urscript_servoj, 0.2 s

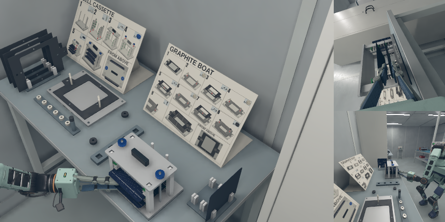R joints -29 65 -3 85 86 -85 61, 670 12 49, 55 -83 0, 0 0 -100, 16. Torso joints 324. Base. Camera 146 -544 1135, 59 39 -70, 56 -83 1
servoj([-0.5010, 1.1420, -0.0470, 1.4869, 1.5010, -1.4816, 1.0637])
rq_move(225)
set_torso([0.324])
set_base([0.000, 0.000, 0.0000])

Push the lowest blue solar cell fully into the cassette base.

servoj([-0.4946, 1.1414, -0.0506, 1.4872, 1.4940, -1.4719, 1.0644])
